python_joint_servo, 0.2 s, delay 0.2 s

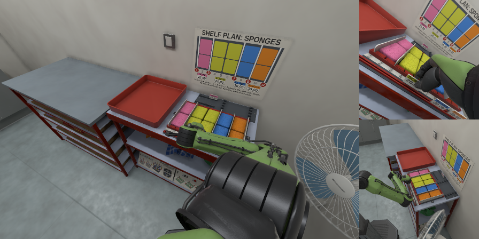R joints -18 50 129 -106 92, 340 -440 60, 4 -17 -98, 28 -94 18, 0, tips 14 40 124, 24 54 125, 6 53 125, -10 43 56. Torso joints 740. Base. Head -49 46. Camera 103 -61 641, 46 -52 -72, -75 -66 0
arm.servo_j([-0.313, 0.881, 2.253, -1.843, 1.609])
arm.gripper.move(0.000)
arm.move_thumb(0.014, 0.040, 0.124)
arm.move_index(0.024, 0.054, 0.125)
arm.move_middle(0.006, 0.053, 0.125)
arm.move_ring(-0.010, 0.043, 0.056)
torso.move(0.740)
base.move(0.000, 0.000, 0.000)
head.move(-0.851, 0.798)

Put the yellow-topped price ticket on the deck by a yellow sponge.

arm.servo_j([-0.317, 0.865, 2.225, -1.811, 1.613])
arm.move_thumb(0.015, 0.053, 0.119)
arm.move_index(0.022, 0.048, 0.123)
arm.move_middle(0.005, 0.046, 0.122)
arm.move_ring(-0.010, 0.044, 0.056)
head.move(-0.850, 0.798)
